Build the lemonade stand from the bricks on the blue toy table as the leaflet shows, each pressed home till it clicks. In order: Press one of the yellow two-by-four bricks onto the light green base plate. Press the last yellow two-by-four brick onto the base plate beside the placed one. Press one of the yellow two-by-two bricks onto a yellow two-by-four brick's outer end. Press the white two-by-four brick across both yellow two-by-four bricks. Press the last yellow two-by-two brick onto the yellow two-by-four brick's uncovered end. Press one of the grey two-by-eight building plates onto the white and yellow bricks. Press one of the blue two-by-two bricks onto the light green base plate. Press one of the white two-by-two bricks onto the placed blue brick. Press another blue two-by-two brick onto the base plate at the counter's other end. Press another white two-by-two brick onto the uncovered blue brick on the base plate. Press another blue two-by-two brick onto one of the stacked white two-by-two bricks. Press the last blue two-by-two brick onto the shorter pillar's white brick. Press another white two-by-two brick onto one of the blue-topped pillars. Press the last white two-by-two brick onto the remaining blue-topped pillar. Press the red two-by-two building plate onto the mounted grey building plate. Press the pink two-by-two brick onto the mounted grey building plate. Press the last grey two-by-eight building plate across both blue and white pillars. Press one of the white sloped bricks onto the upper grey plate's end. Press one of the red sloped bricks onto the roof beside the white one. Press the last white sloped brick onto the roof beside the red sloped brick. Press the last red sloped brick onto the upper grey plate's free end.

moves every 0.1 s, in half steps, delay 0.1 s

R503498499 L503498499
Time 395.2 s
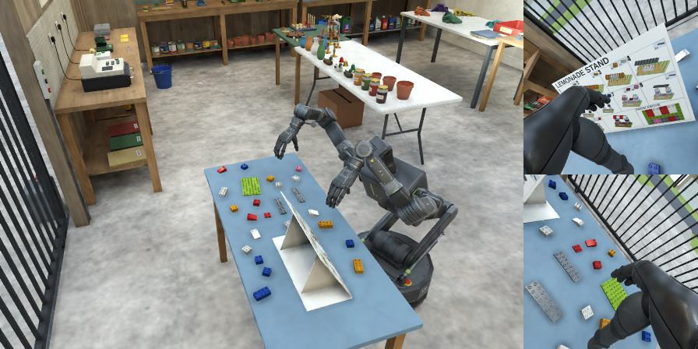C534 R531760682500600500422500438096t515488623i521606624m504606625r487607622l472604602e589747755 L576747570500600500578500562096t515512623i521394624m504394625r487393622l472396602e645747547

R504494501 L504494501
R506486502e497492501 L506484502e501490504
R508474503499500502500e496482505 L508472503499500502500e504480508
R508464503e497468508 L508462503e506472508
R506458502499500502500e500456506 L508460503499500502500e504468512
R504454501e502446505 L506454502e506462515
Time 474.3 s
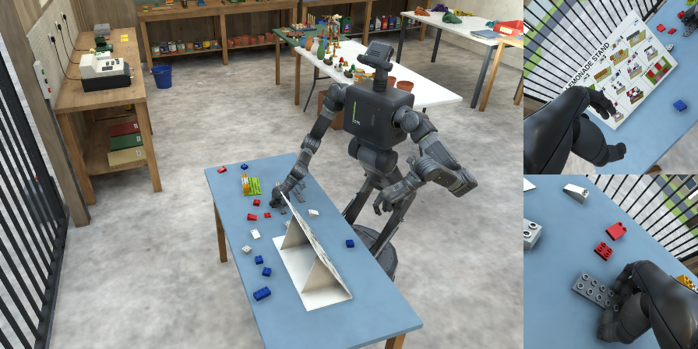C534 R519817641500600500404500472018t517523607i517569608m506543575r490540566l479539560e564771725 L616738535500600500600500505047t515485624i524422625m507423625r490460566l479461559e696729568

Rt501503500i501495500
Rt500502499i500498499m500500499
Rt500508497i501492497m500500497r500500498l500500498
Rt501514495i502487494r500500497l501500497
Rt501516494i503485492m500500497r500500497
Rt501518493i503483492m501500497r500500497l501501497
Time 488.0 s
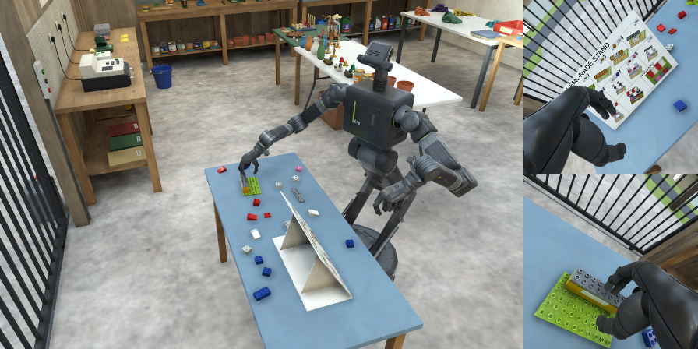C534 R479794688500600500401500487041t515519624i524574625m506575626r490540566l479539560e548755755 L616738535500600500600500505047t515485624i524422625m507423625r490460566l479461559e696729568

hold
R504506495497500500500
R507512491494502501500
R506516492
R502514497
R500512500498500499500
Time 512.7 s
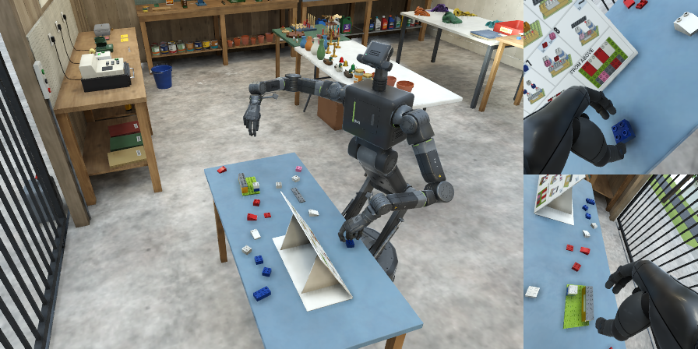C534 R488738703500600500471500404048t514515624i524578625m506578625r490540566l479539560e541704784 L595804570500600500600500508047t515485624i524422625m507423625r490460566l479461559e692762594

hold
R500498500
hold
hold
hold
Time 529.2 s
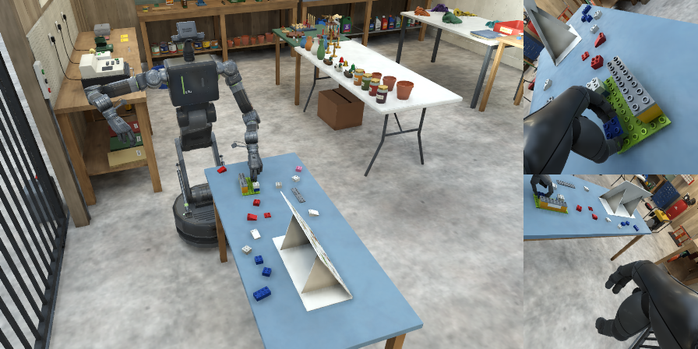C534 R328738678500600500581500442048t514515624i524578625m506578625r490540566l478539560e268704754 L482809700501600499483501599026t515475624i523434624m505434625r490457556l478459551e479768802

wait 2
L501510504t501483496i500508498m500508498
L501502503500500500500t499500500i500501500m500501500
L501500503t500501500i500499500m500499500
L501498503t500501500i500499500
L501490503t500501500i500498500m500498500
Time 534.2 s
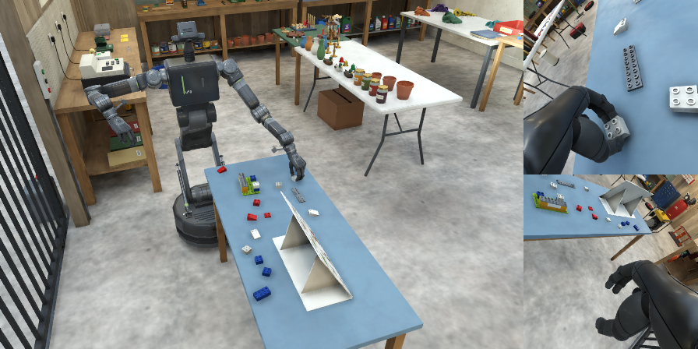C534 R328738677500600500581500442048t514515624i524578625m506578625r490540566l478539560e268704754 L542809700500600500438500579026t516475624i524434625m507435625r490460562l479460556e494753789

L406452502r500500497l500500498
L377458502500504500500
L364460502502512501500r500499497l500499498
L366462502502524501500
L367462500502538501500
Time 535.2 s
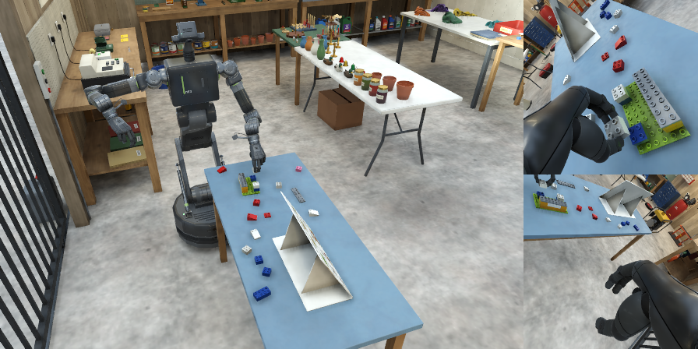C534 R328738677500600500581500442048t514515624i524578625m506578625r490540566l478539560e268704754 L485796700501600500474500597026t516475624i524434625m506435625r490458556l478458551e482766799

L491528501
hold
hold
hold
L501504503501504498500
L501510503500508494500
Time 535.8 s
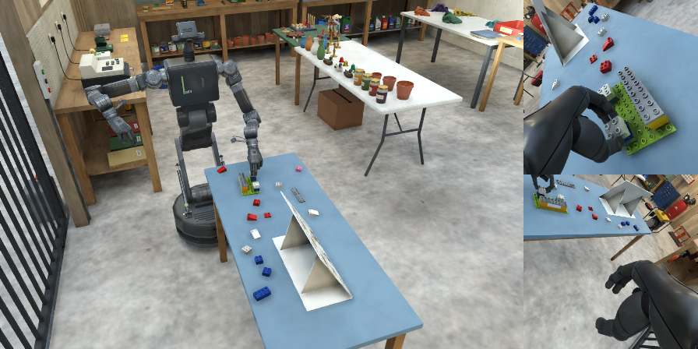C534 R328738677500600500581500442048t514515624i524578625m506578625r490540566l478539560e268704754 L482801700500600500479500598026t516475624i524434625m506435625r490458556l478458551e480767801

L501510503
L502508501
L502508501500502500500
L501508503
hold
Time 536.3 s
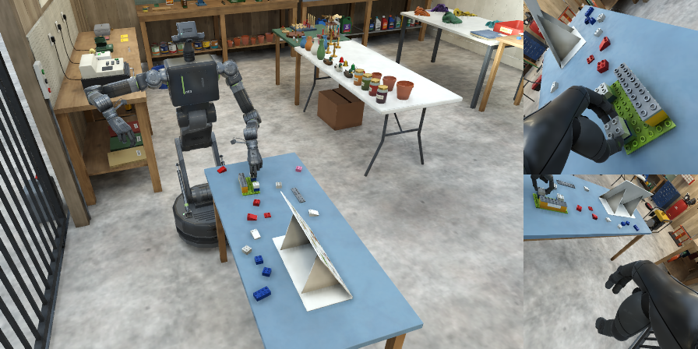C534 R328738677500600500581500442048t514515624i524578625m506578625r490540566l478539560e268704754 L483803700503600500483500599026t516475624i524434625m506435625r490458556l478458551e481767801

hold
L501508503501500503500
L501514503
L501520504
L502526505504500501500
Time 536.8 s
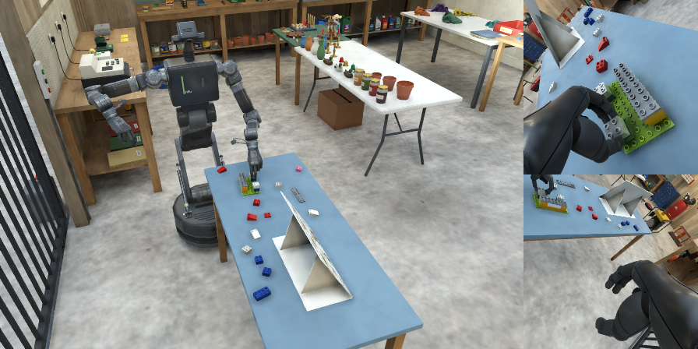C534 R328738678500600500581500442048t514515624i524578625m506578625r490540566l478539560e268704754 L483804700502600500484501599026t516475624i524434625m506435625r490458556l478458551e481767801

hold
L502520505t502468488r500499499
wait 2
L501510503502500501500t500483496i499508498m500508497
L501500503500500500500t501500500i500501500m500501500
L502498501t500501500i500499500m500499500
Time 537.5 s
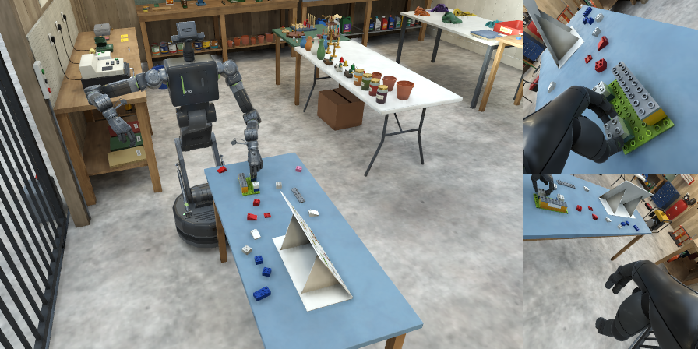C534 R328738678500600500581500442048t514515624i524578625m506578625r490540566l478539560e268704754 L483804700502600500484500599026t515475624i524434625m506435625r490457556l478458551e481767801

L502498501t500501500i500499500m500499500
L502490501t500501500i500498500m500498500
L501476503t500502500i500497500m500497500
L502448501500502500500t500507500i500491500m500491500r500501502l501502502
L506428508500506500500m500491500r500502506l501502503
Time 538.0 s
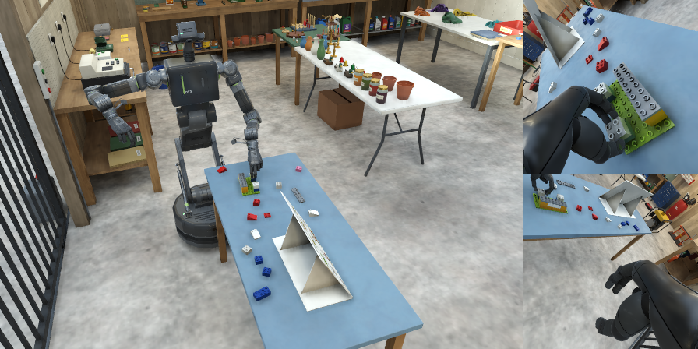C534 R328738677500600500581500442048t514515624i524578625m506578625r490540566l478539560e268704754 L483803700502600500484500599032t516479624i524431625m506432625r490457556l478458551e481767801

L522424546499508502500t499504500i500494500m500493500r500501505l501502504
L541434588499510502500l500501505
L554454618501512503500r500500502
L559468630502514501500r500500502l500500503
L558478632502514501500r500500502
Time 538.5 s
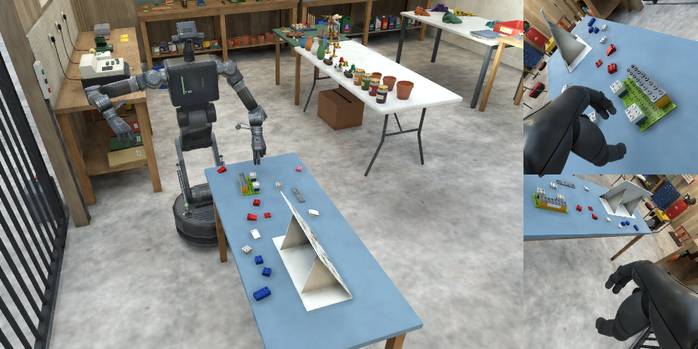C534 R328738677500600500581500442048t514515624i524578625m506578625r490540566l478539560e268704754 L489787714501600499491501600048t515485624i524423625m506422625r490459562l478461557e491764812

L557480630501514503500r500500502
L559480630501514503500r500500502
L559480630501514503500
L559480630502514501500r500501501l500500501e509442632
L557480623502512501500r500501501e491450618
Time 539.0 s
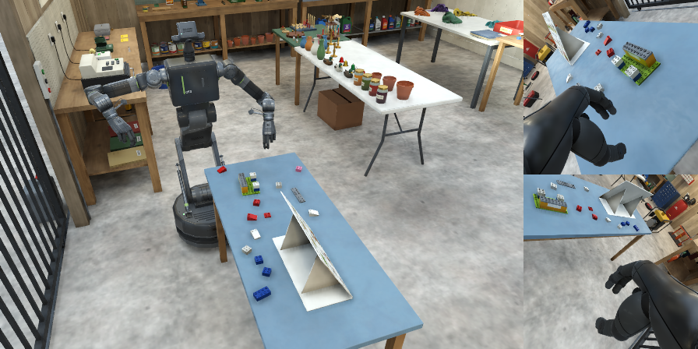C534 R328738678500600500581500442048t514515624i524578625m506578625r490540566l478539560e268704754 L504781747501600499503500600048t515485624i524423625m506422625r490459565l478461559e502754846

L549484604502510501500e481464591
L536488578502508501500
L523494544
hold
hold
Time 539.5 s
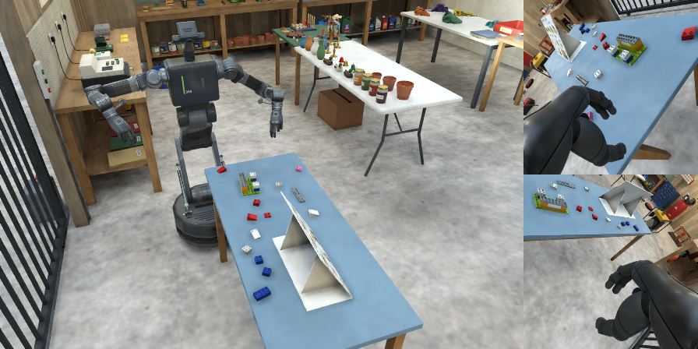C534 R328738678500600500581500442048t514515624i524578625m506578625r490540566l478539560e268704754 L514777770501600500511500599048t515485624i524423625m506422625r490460566l478461560e498746866

hold
hold
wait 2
L501500498
L501500496
hold
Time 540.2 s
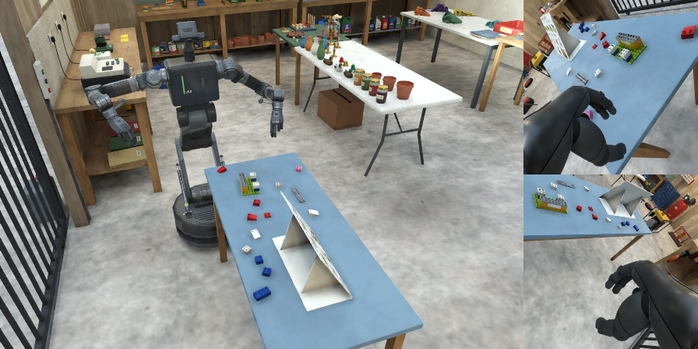C534 R328738678500600500581500442048t514515624i524578625m506578625r490540566l478539560e268704754 L514778771500600500511500599048t515485624i524423625m506422625r490460566l478461560e499746866

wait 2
R503498499
R503488499e500494500 L501490498e501486503
R501472498e502484501 L501472498e504466506
R501454498e503474499 L501454498e506448506
R501448498e505472498 L500448500e507442505
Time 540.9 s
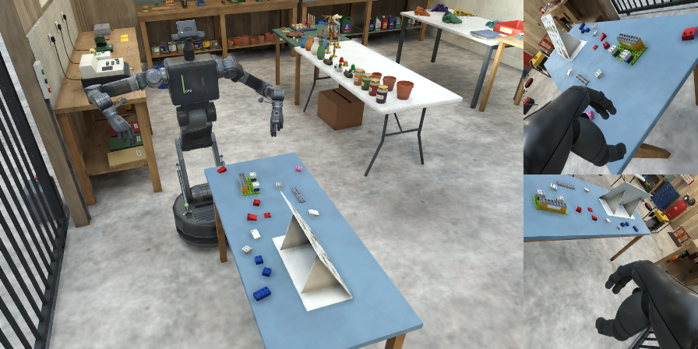C534 R328735678500600500581500442048t514515624i524578625m506578625r490540566l478539560e268702754 L514775770500600500511500599048t515485624i524423625m506422625r490460566l478461560e499743866

R503450499e505470498 L500450500e507442505
R501460498e503470499 L503460499e505446504
R501474498e503482499 L503474499e503460503
R501490498 Le501482503
hold
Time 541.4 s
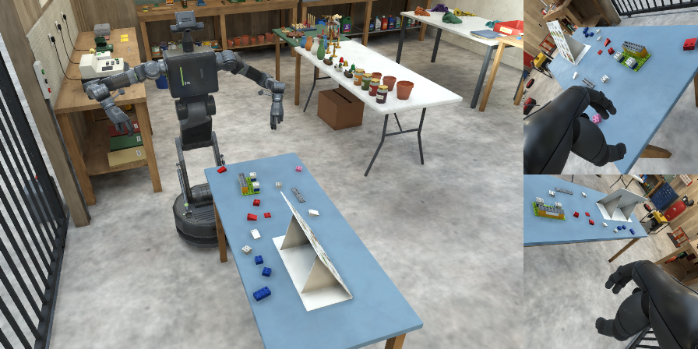C534 R328724678500600500581500442048t514515624i524578625m506578625r490540566l478539560e269695753 L514764770500600500511500599048t515485624i524423625m506422625r490460566l478461560e501729867

hold
hold
hold
hold
B499496505
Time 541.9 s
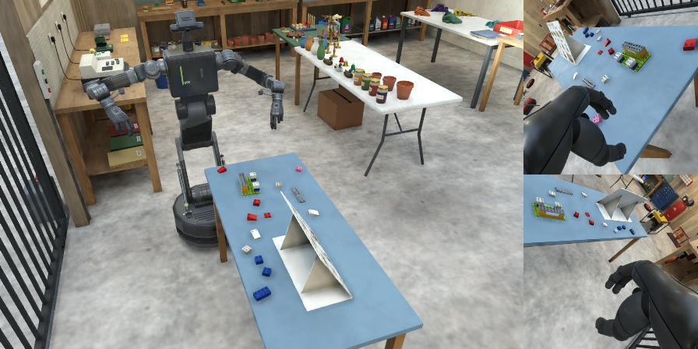C534 R328724678500600500581500442048t514515624i524578625m506578625r490540566l478539560e269696753 L514764770500600500511500599048t515485624i524423625m506422625r490460566l478461560e501729867

B497489515
B494480528
L492496499500500500500 B492471539
B490463549
B488456559
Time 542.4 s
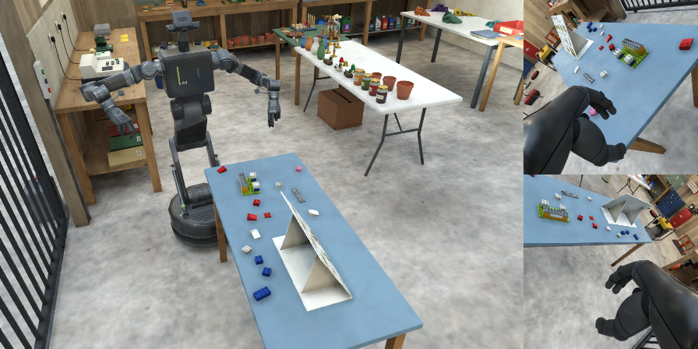C534 R332724672500600500586500449048t514515624i524578625m506578625r490540566l478539560e266696744 L508764781500600500502500600048t515485624i524423625m506422625r490460566l478461560e489729874

B487451567
B487446574
B487443577
B486441580
B486440581
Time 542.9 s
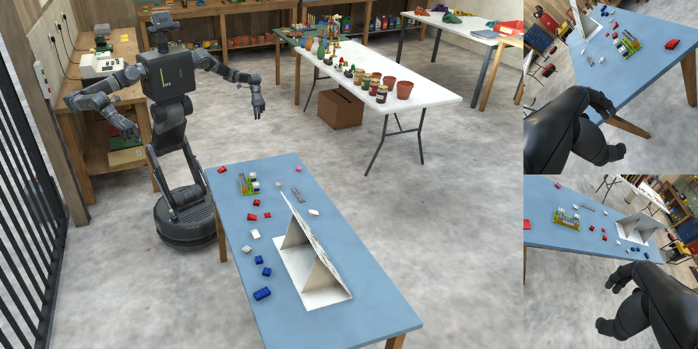C534 R341724657500600500596500473048t514515624i524578625m506578625r490540566l478539560e260696711 L483764807500600500476500597048t515485624i524423625m506422625r490460566l478461560e444729892

L503498497 B486440581
B486442578
B487447572
B488451566
B489457558
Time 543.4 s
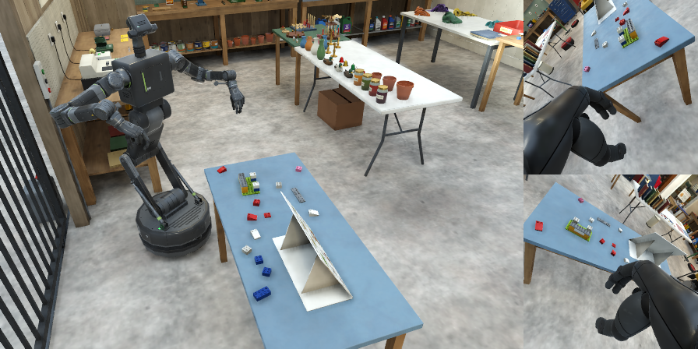C534 R355724642500600500600500501048t514515624i524578625m506578625r490540566l478539560e263696672 L451763826500600500450500587048t515485624i524423625m506422625r490460566l478461560e389729898

B490464549
B492472538
B494481527
B497490515
B500496505
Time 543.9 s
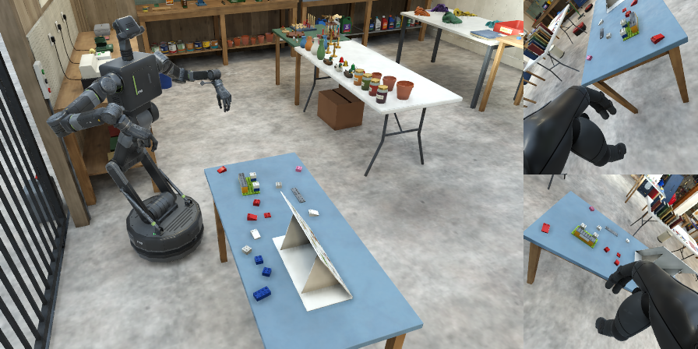C534 R364724637500600500599500515048t514515624i524578625m506578625r490540566l478539560e269696651 L432763833500600500438500579048t515485624i524423625m506422625r490460566l478461560e356729894

B503496500
B505493501
B507489503
B510484505
B513480505
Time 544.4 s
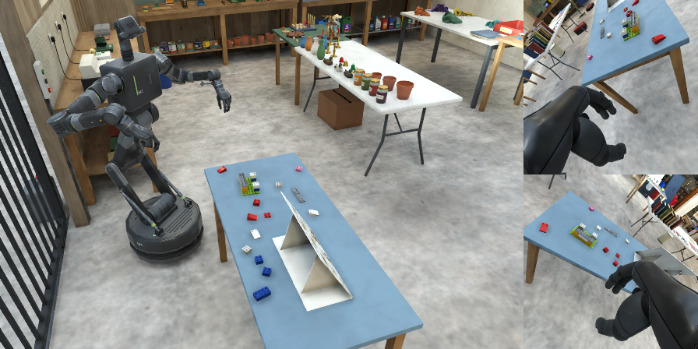C534 R366724634500600500599500516048t514515624i524578625m506578625r490540566l478539560e271696646 L433764831500600500437500578048t515485624i524423625m506422625r490460566l478461560e355729891

B516476506
B518473507
B521469509
B523465510
B525462511
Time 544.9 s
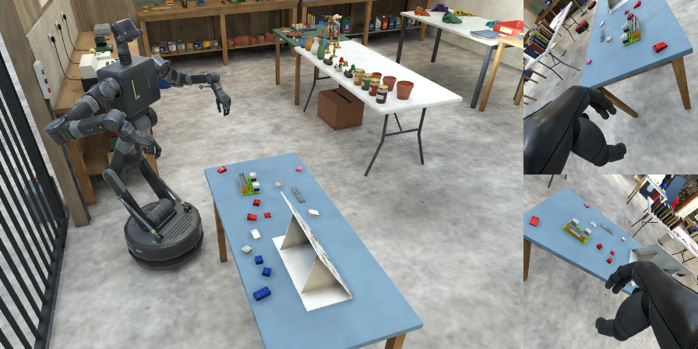C534 R372724619500600500598500519048t514515624i524578625m506578625r490540566l478539560e276696630 L433764817500600500435500576048t515485624i524423625m506422625r490460566l478461560e354729876

B527459511
B530456512
B532453513
B534450515
B535448515
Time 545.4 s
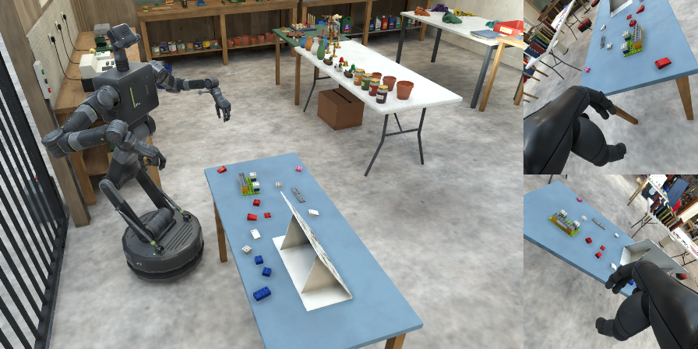C534 R383724594500600500597500523048t514515624i524578625m506578625r490540566l478539560e286696602 L435764795500600500432500573048t515485624i524423625m506422625r490460566l478461560e353729851

B537446515
B538444516
B539441517
B540440517
B542439517
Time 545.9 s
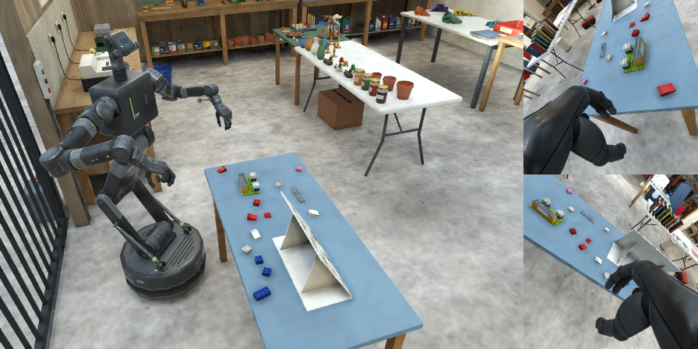C534 R399724563500600500596500529048t514515624i524578625m506578625r490540566l478539560e301696566 L439764766500600500428500569048t515485624i524423625m506422625r490460566l478461560e354729819

B543437517
B543436518
B543436518
B544435518
B545434518
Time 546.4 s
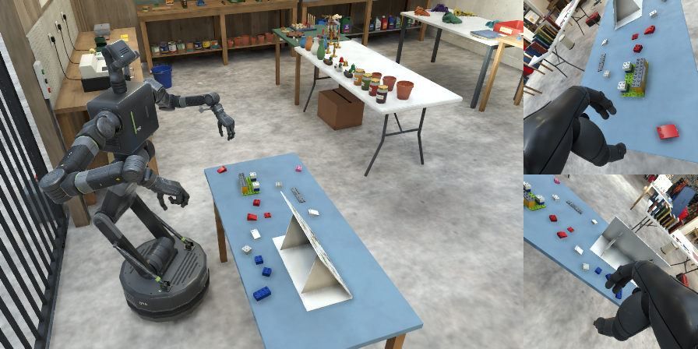C534 R418724529500600500594500535048t514515624i524578625m506578625r490540566l478539560e321696526 L445764734500600500424500564048t515485624i524423625m506422625r490460566l478461560e357729782

B544435519
B543436518
B543436518
B543437518
B542438518
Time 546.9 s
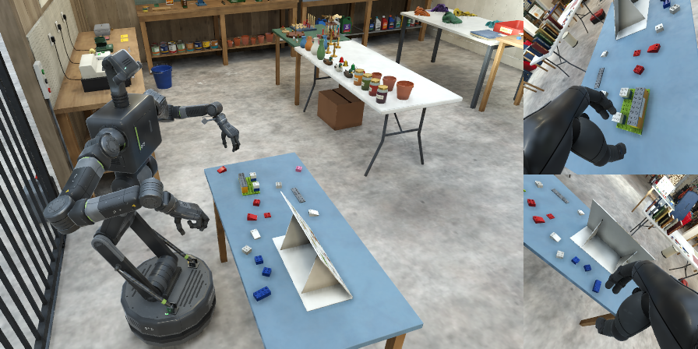C534 R441724495500600500591500541048t514515624i524578625m506578625r490540566l478539560e343696486 L454764703500600500419500559048t515485624i524423625m506422625r490460566l478461560e363729744

B541440517
B540441516
B538443516
B537444515
B535448515
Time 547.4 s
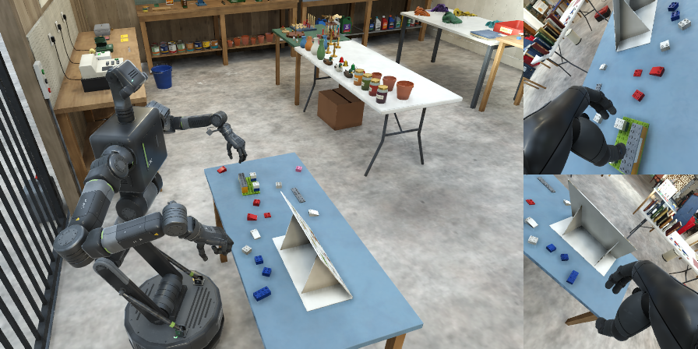C534 R463724466500600500589500546048t514515624i524578625m506578625r490540566l478539560e367696451 L464764674500600500416500554048t515485624i524423625m506422625r490460566l478461560e370729709

B534450514
B532452514
B530455512
B528458512
B526462511
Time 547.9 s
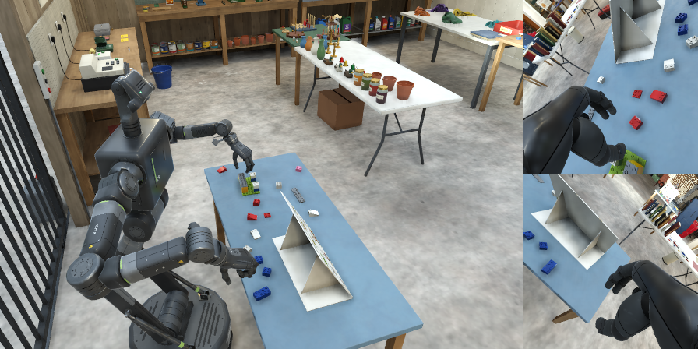C534 R483724444500600500586500551048t514515624i524578625m506578625r490540566l478539560e388696423 L473764651500600500413500550048t515485624i524423625m506422625r490460566l478461560e378729681

B524465510
B521469508
B519472508
B516476507
B513479506
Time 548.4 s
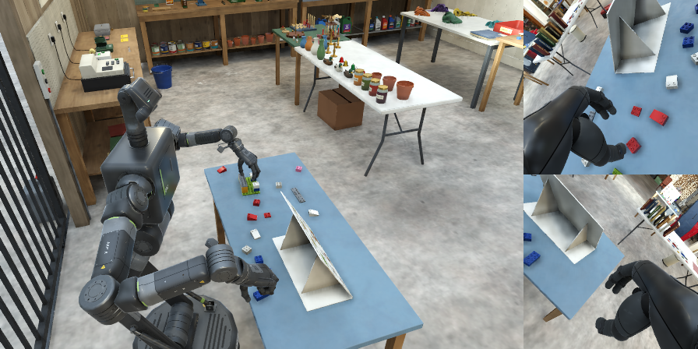C534 R497724429500600500584500554048t514515624i524578625m506578625r490540566l478539560e403696404 L480764636500600500412500547048t515485624i524423625m506422625r490460566l478461560e385729662

B510483504
B508488503
B506492502
hold
hold
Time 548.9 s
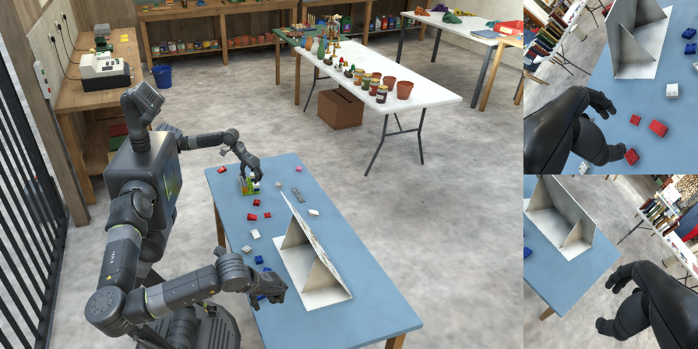C534 R502724423500600500584500555048t514515624i524578625m506578625r490540566l478539560e410696396 L483764630500600500411500546048t515485624i524423625m506422625r490460566l478461560e388729653

hold
hold
hold
hold
hold
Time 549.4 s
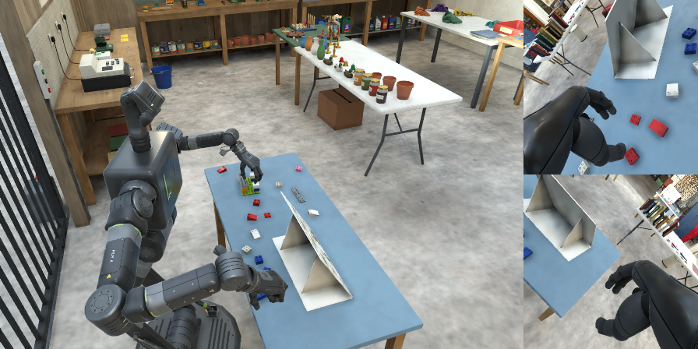C534 R502724424500600500584500555048t514515624i524578625m506578625r490540566l478539560e410696396 L483764630500600500411500546048t515485624i524423625m506422625r490460566l478461560e388729653

hold
hold
L505508470500488500500
L507518434500474500500
L510528396500462500500e520556459
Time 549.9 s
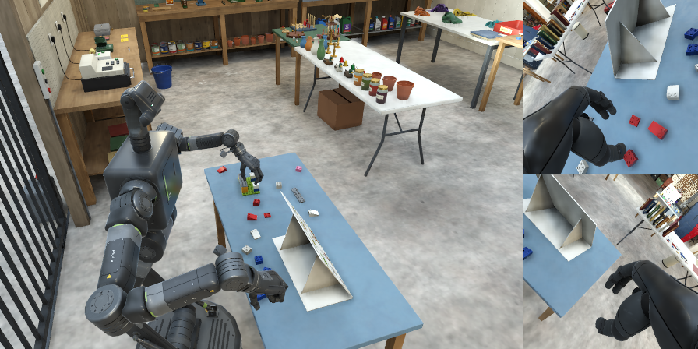C534 R502724424500600500584500555048t514515624i524578625m506578625r490540566l478539560e410696396 L483765626500600500409500541048t515485624i524423625m506422625r490460566l478461560e388730653

L513530377500454500500e534582437
L517532365500450500500e549600408
L517532363500448498500e554604382
L517532367500450498500e551596360
L517534365500450500500e548584346
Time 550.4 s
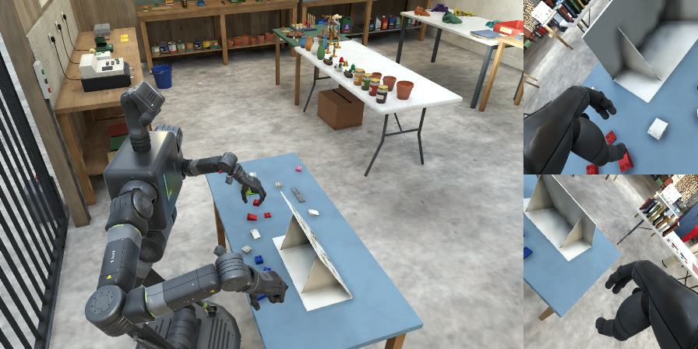C534 R502724423500600500584500555048t514515624i524578625m506578625r490540566l478539560e410696396 L487773595500600500400500502048t515485624i524423625m506422625r490460566l478461560e397750635

L517532365500458500500
L515532367502468500500e546536380
L515542369502482500500e557516432
L514554381e563502470
L512580401e554498488
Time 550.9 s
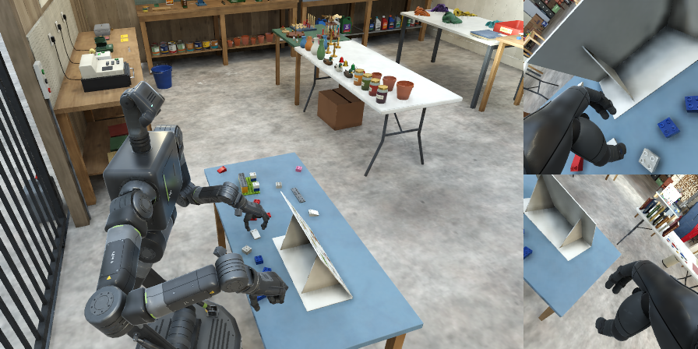C534 R502724423500600500584500555048t514515624i524578625m506578625r490540566l478539560e410696396 L490783561500600501404500474048t515485624i524423625m506422625r490460566l478461560e409763603

L509598424e538498493
L504596456498500500500e516500497
L499578482e498500498
L498544498e492500500
hold
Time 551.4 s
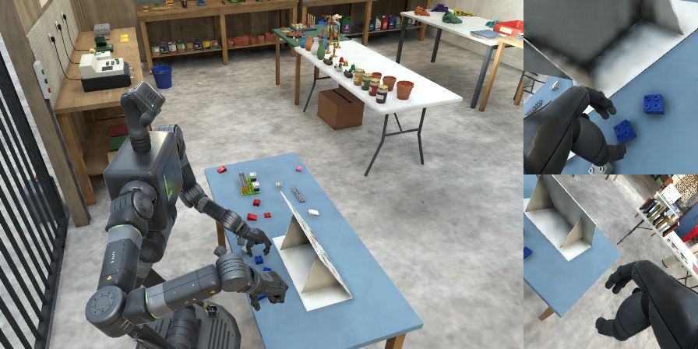C534 R502724423500600500584500555048t514515624i524578625m506578625r490540566l478539560e410696396 L492804546500600501404500474048t515485624i524423625m506422625r490460566l478461560e417763601

L500502504
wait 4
L500498502
hold
hold
hold
L504514504t500495500i500505500m500504500
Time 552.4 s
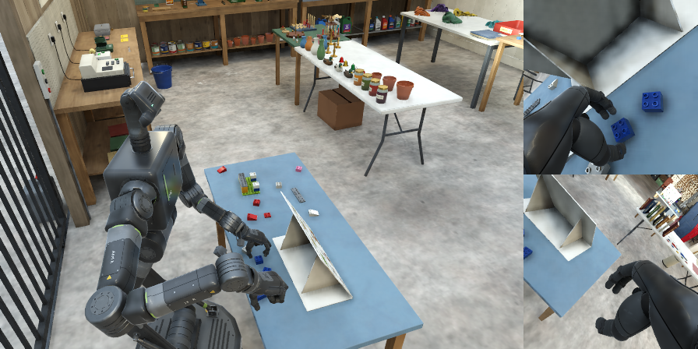C534 R502724423500600500584500555048t514515624i524578625m506578625r490540566l478539560e410696396 L492804547500600500404500474048t515485624i524423625m506422625r490460566l478461560e417763601

L506528504
L506532504t500495500i500505500m500504500
L502524502t500496500i500504500m500504500
Lt500496500i500504500m500504500
L500504500t500496500i500504500m500504500
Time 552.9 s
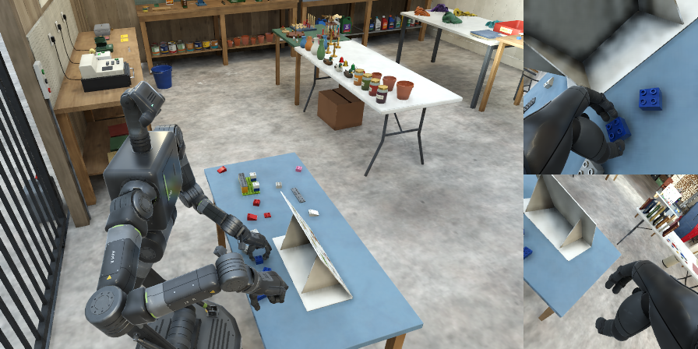C534 R502724423500600500584500555048t514515624i524578625m506578625r490540566l478539560e410696396 L493810547500600500404500474036t515479624i524429625m506427625r490460566l478461560e416763601

Lt500495500i500504500m500504500
Lt500495500i500504500m500504500
Lt500501500i500499500m500504500
Lt501488497i499506499m500504499r500500499l501500499
Lt503474492i498512497m500509496r500500497l501500497
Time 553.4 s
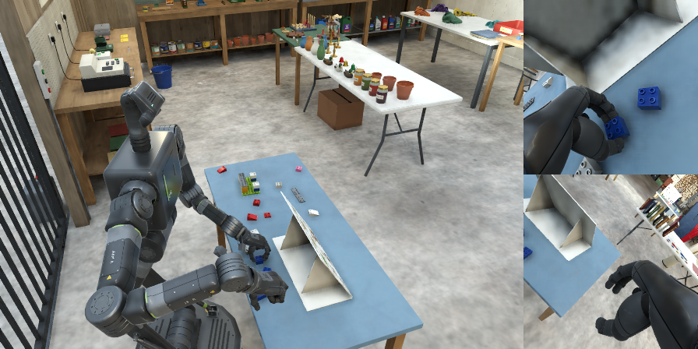C534 R502724423500600500584500555048t514515624i524578625m506578625r490540566l478539560e410696396 L493810547500600500404500474030t515477625i524432625m506433625r490460566l478461560e416763601

Lt504465487i498517495m499514494
Lr500500497l501500497
Li498518494m499516493r500500497
Ll501499498
L500482502500496500500r500500497l500500498
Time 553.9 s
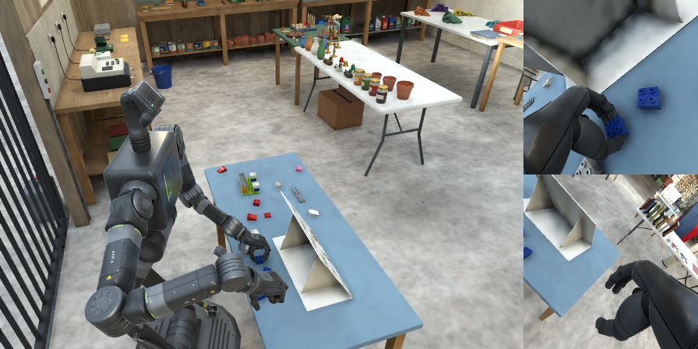C534 R502724423500600500584500555048t514515624i524578625m506578625r490540566l478539560e410696396 L493811547500600500404500474026t515473624i524433625m505433625r490460561l479461556e416763601

L500450502500490500500
L500418512500482500500t503467487r500499497l500500498e508502488
L499400532500470500500e512500488
L496410566500462500500
L494440602500460500500m500516494r500499499l500499499
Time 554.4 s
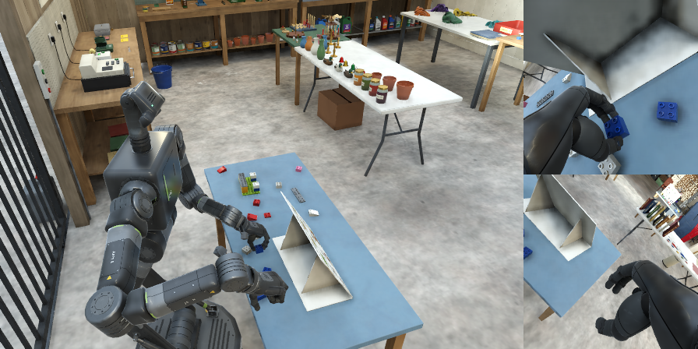C534 R502724423500600500584500555048t514515624i524578625m506578625r490540566l478539560e410696396 L492794551500600500409500459026t515473624i524433625m505433625r490459558l479460553e417764599

L493472630502460500500
L491490638500460500500e470494553
L491496638500460500500t504467487r499499499l500499499e472490553
L493500636500460502500e472488549
L493500636502460502500e474486545
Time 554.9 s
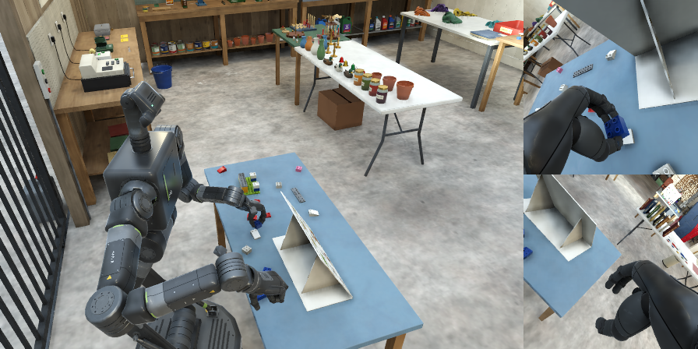C534 R502724424500600500584500555048t514515624i524578625m506578625r490540566l478539560e410696396 L490788583501600499429500430026t514473624i524433625m506433625r490458556l478459552e411762609

L493500636502460500500e476486543
L493498638502460500500e478486541
L491498638500460500500e483486537
L491500636500460500500e489486532
L491500636502460500500
